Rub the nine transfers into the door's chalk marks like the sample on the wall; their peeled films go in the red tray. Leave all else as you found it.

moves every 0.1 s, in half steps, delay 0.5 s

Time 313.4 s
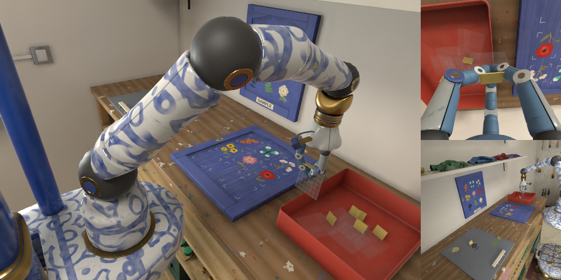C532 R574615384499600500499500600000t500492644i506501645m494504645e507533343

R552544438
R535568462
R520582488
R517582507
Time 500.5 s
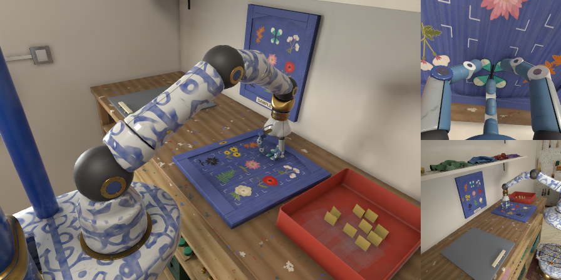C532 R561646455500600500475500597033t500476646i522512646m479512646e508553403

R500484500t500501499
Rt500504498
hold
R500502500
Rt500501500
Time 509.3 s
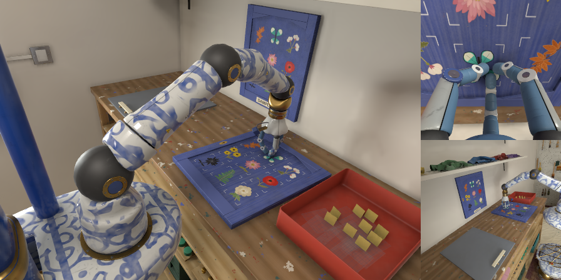C532 R556646455500600500493500600006t500489646i509506646m490506646e505550403

R545508518
R519508494
R488508473
R465508460t500497502
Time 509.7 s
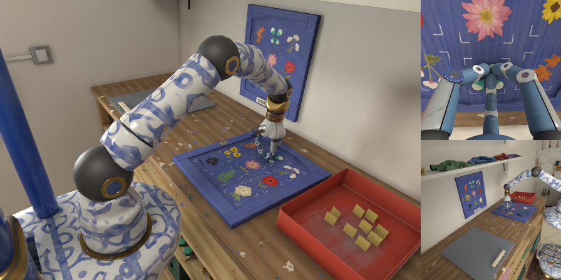C532 R558646454500600500493500600006t500489646i509505646m490506646e506550402

R460508460m499500501
R487508474i501500501
R521508491
R543508512t500496502
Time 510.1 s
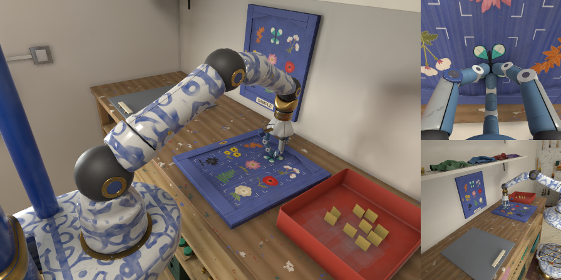C532 R562646454500600500493500600006t500489646i510506646m491506646e508553402

R547506526
R536494526i499501500
R520482522
R488478530t500501500
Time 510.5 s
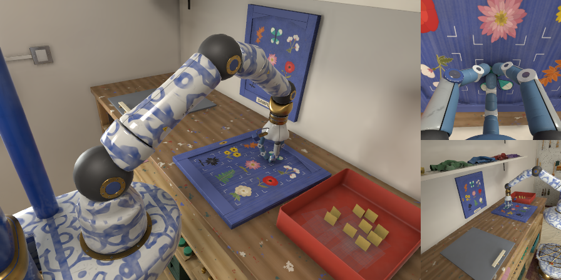C532 R559646449500600500493500600007t500489646i510505647m491506647e506548399

R460486549t500502499
R443496562
R437500566t500502499
R436502567
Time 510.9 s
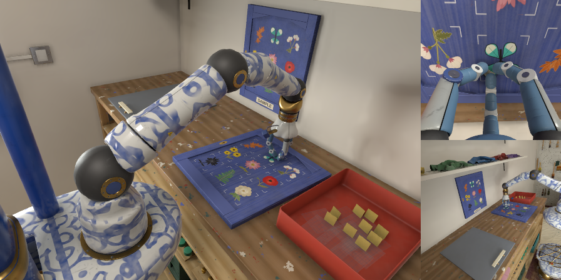C532 R567644453499600500493500600009t500486648i510506647m490506647e510556402

R439504562
R462504541
hold
R500502500
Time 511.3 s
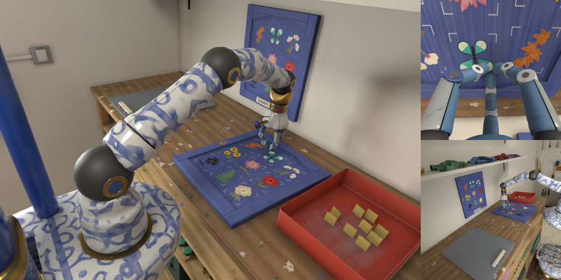C532 R556642465500600500493500600008t500488647i510506647m490506647e505555408

hold
R500502500500498500500
R501504510504486497500
R505506521507470495500
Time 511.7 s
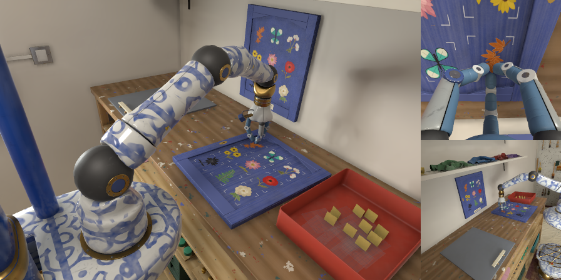C532 R548642474500600500493500600007t500489647i510506647m490506647e501556412

R505506523508462493500
R507506524509462491500
R507506524509462491500
R506506526511462492500
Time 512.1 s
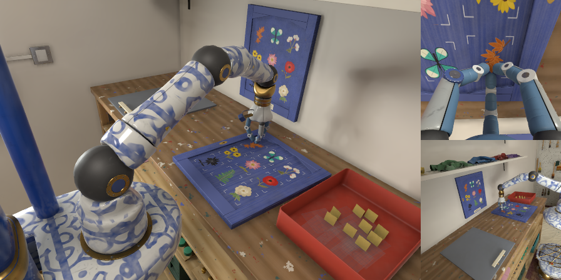C532 R548642474501600501490499599007t500489647i510506647m490506647e501556412

R504506525510462494500
R505506523508464493500
R506508519508470493500
R504512514506478494500
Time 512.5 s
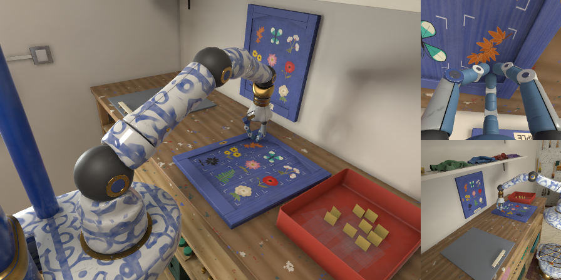C532 R550643480504600507463495593007t500489647i510506647m490506647e502557412

R502514505
R501514503
R498510499502500501500
R497508496i500499500
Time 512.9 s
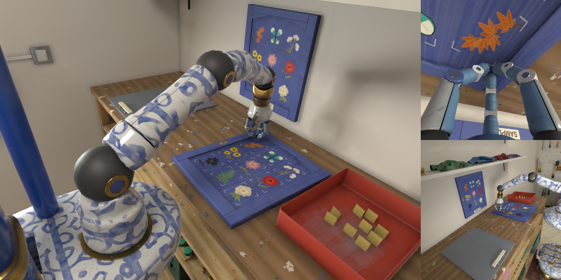C532 R551644485506599515440492580007t500489647i510506647m490506647e504559412

R496508495t500499500
R494508494i501499500
R494506494t500498501i502499500
R495506493t500497501
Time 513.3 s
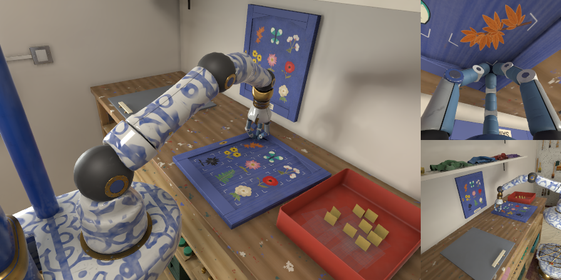C532 R551646486506598517436491576006t500490646i509507647m490506647e504559411

R497506494i503500501
R497506494t500497502
R496506495
R495506493t500496502
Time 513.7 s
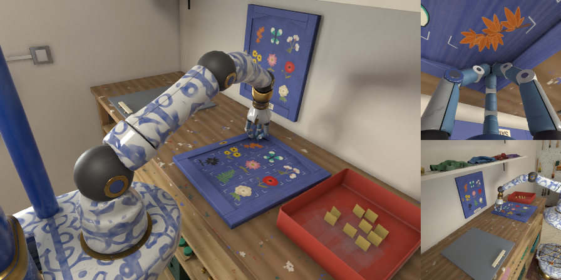C532 R550646485506598517436491576005t500490646i508505646m490506647e504558411

R495506493t500496502
R497506494i502501501
R499498497t500496502
R498492499497502501500
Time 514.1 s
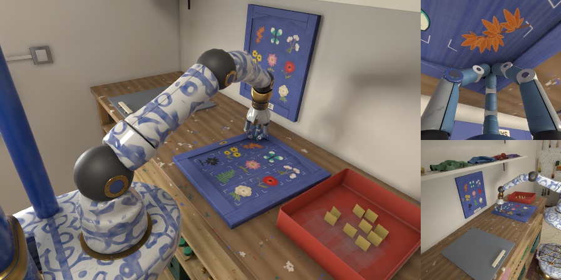C532 R550646484506598517436491576006t500490646i509505646m490506647e504557410

R500488496496514503500i500501500
R499490490494526506500t500501500i499500500
R500494484492532507500t500502499
R498498483492534507500
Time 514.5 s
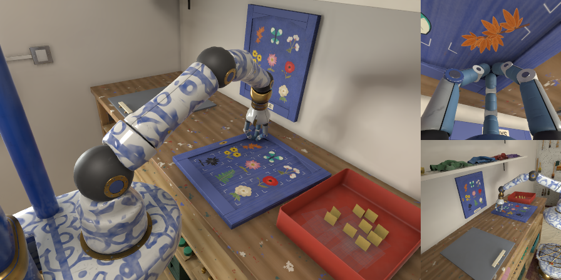C532 R549645483506598517436491576008t500488647i511505647m490506647e504556409

R499498481492536507500
R499498481492536507500
R501500482492534507500
R498500483492534507500
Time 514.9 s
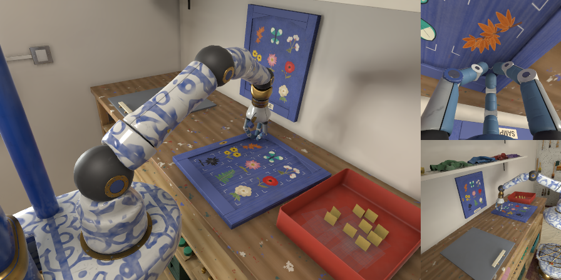C532 R549643481505599511451493587008t500487647i510506647m490506647e502555410

R499500481492534507500
R501500482493532505500
R500502488495520504500
hold
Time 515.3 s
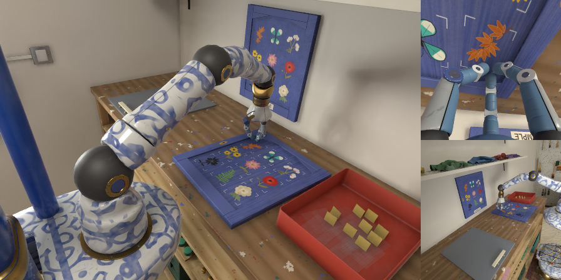C532 R549642477503600505475496597008t500488647i510506647m490506647e501555412

hold
hold
R493504487496508500500
R486506476493516501500
